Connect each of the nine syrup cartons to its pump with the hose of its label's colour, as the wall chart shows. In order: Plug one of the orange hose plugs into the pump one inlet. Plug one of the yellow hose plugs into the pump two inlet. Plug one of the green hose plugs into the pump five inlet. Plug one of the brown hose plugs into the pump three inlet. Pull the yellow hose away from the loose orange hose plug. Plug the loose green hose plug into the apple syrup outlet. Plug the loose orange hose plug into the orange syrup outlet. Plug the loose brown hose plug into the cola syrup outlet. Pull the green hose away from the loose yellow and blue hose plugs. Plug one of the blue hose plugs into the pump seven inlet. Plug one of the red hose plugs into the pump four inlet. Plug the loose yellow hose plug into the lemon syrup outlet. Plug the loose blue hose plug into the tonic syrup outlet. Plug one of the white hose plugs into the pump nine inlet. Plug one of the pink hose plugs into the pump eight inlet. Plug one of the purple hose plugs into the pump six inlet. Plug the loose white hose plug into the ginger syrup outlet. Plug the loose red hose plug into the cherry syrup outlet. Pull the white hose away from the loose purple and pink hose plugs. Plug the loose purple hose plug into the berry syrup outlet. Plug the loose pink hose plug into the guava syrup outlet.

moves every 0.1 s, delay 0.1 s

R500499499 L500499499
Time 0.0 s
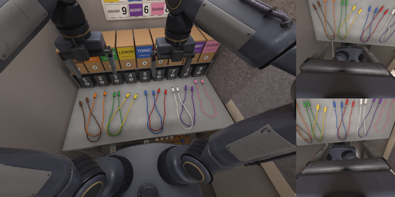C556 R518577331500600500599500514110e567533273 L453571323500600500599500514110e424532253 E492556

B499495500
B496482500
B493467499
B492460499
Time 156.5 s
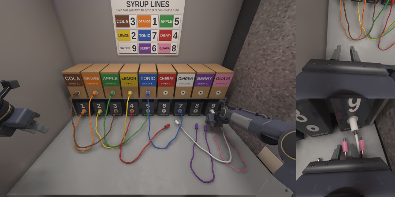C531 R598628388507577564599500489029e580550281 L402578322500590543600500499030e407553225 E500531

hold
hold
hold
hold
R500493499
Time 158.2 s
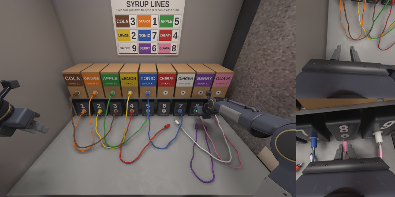C531 R579617393500577564600500500016e576549281 L402578322500590543600500499030e407553225 E500531

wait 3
R500500502
R501500504
R501500505
R500500504
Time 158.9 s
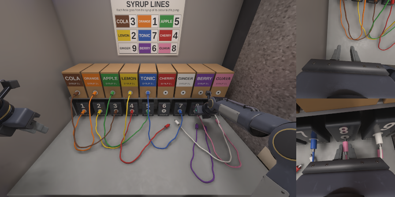C531 R580618395500577564600500500016e576549282 L402578322500590543600500499030e407553225 E500531

R500500505
R500499505
R500499507
R501500507
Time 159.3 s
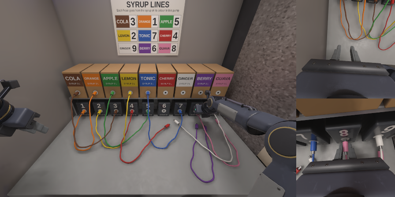C531 R579618397500577564600500500016e576550284 L402578323500590543600500499030e407553225 E500531

R501500508
R501500508
R501500509
R501500511
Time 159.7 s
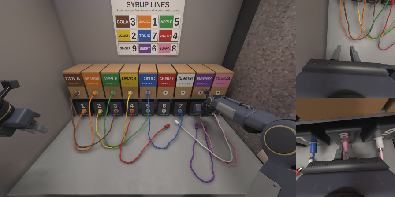C531 R579618398500577563600500500016e576551286 L402578323500590543600500499030e407553225 E500531

R501500512
R500500512
R501500514
R500500501501500500500
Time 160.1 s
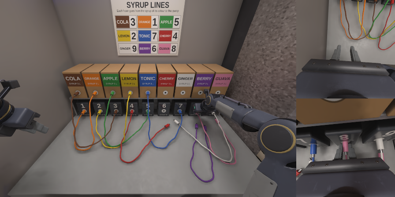C531 R579618400500578562600500500016e575552289 L402578323500590543600500499030e407553226 E500531

R500500501502500500500
R500500501
hold
hold
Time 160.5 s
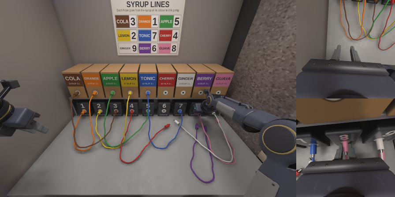C531 R579618399500578563600500500016e575551287 L402578323500590543600500499030e407553225 E500531

hold
R500500500500500500500
hold
hold
hold
R500499499
hold
hold
hold
R500499499500500500514
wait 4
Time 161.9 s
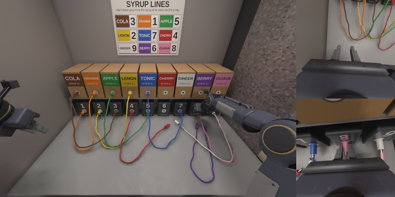C531 R579618399500578563600500500016e575551287 L402578322500590543600500499030e407553224 E500531

hold
hold
hold
R500495496502500500500
R500489491503501500500
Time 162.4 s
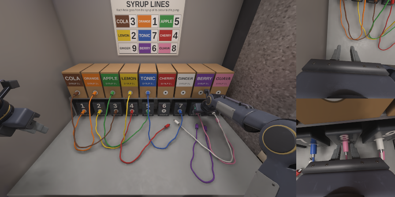C531 R579618399500578563600500500030e575551286 L402578322500590543600500499030e407553224 E500531

R498484480502503500500
R495483470501507500500
R490488461500512500500
R487494456500516500500
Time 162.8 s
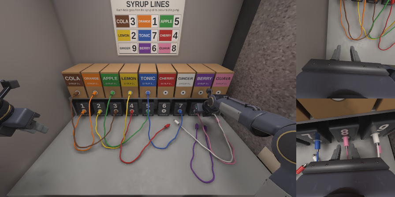C531 R578612391503576565600500495030e574547278 L402578322500590543600500499030e407553224 E500531

R486498456501517500500
R486499457501517500500
R489500466501514500500
R494500478500509500500
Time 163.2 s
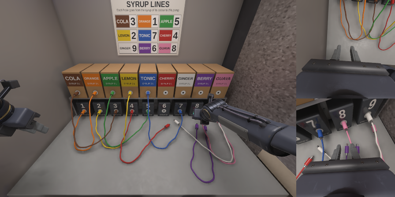C531 R573611376516575564597501475030e572542262 L402578323500590543600500499030e407553225 E500531

R498500489
R499500496
R500500499500501500500
hold
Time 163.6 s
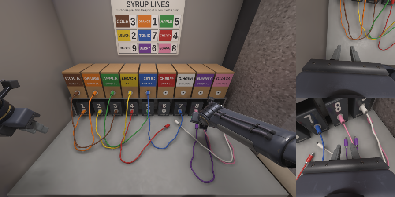C531 R571611368523575562594501465030e573542259 L402578323500590543600500499030e407553225 E500531

hold
R497506500499499500497
R495513501498499500500
R496519505498500500500
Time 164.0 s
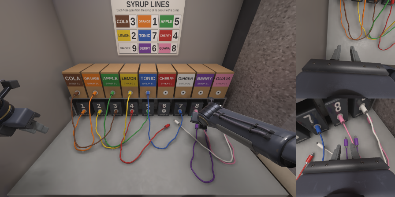C531 R570612368523575562593501464030e572542260 L402578323500590543600500499030e407553225 E500531

R499522509
R504519509499500500500
R508514507
R508509505
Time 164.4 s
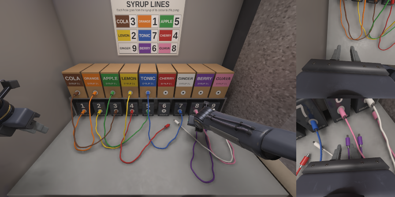C531 R570620371523577560593500464027e569542266 L402578322500590543600500499030e407553225 E500531

R506506503
R505508505
R505511508
R504511508
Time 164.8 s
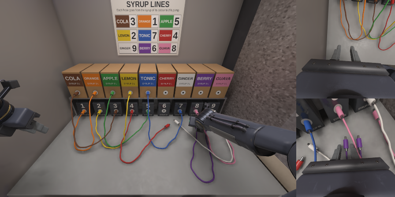C531 R572624373523577560593500464027e568542270 L402578323500590543600500499030e407553225 E500531

R503507505
R501503502
hold
hold
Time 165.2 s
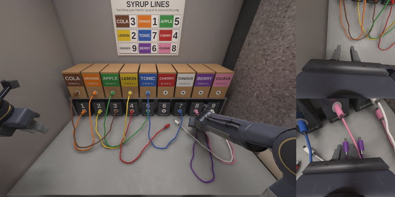C531 R573628376523577560593500464027e567543274 L402578322500590543600500499030e407553225 E500531

R501499499500500500473
hold
hold
hold
hold
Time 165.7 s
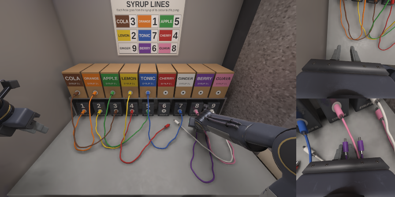C531 R574628376523577559593499464017e567543274 L402578323500590543600500499030e407553225 E500531

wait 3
R500494499
R499487499
R494478501501498500500
R487473503501497500500
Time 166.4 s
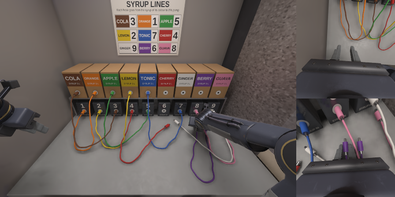C531 R574625376523577559593499464016e567543273 L402578322500590543600500499030e407553225 E500531

R475473506500495500500
R464476509500492500500
R456481511500490500500
R452486512500489501500
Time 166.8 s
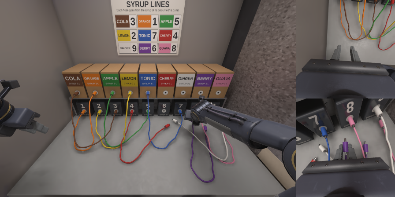C531 R564615379519577561596500472016e567543271 L402578323500590543600500499030e407553225 E500531

R449494513500489501500
R448501513500489500500
R451508513500489500500
R454511514500490501500
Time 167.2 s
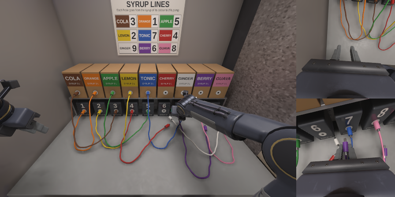C531 R543612385509577563599500487016e562543277 L402578322500590543600500499030e407553225 E500531

R464511514500492501500
R474509515500494500500
R486505512
R496502508
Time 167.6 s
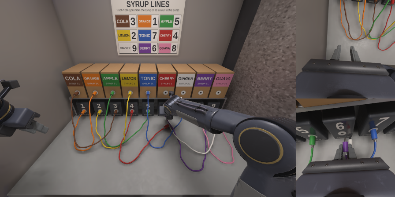C531 R527617391501577563600500499016e556546286 L402578322500590543600500499030e407553225 E500531

R500500504
hold
hold
hold
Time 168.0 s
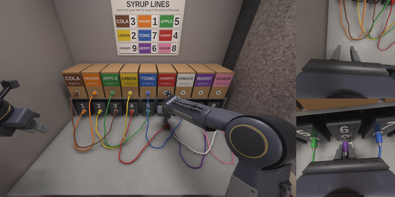C531 R525617394500577563600500500016e555547288 L402578322500590543600500499030e407553224 E500531

hold
hold
R502499498
hold
hold
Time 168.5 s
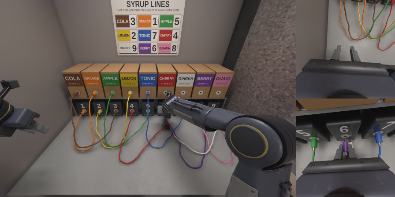C531 R525617393500577563600500500016e555547288 L402578322500590543600500499030e407553224 E500531

hold
R501499500
R501500501
R501501503499500500500
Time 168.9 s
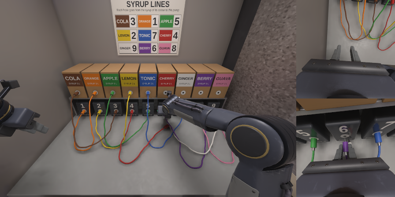C531 R526617394500577564600500500016e555547288 L402578322500590543600500499030e407553224 E500531

R501500504
R501499505
R500499505
R500500505
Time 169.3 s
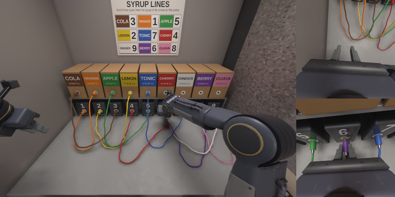C531 R526618396500578563600500500016e555548290 L402578322500590543600500499030e407553224 E500531

R501499505
R501500508
R501500508
R501500508
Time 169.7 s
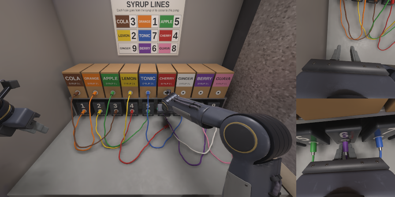C531 R526618398500578562600500500016e554549292 L402578323500590543600500499030e407553225 E500531

R501500509
R501500510
R502500512
R501500511
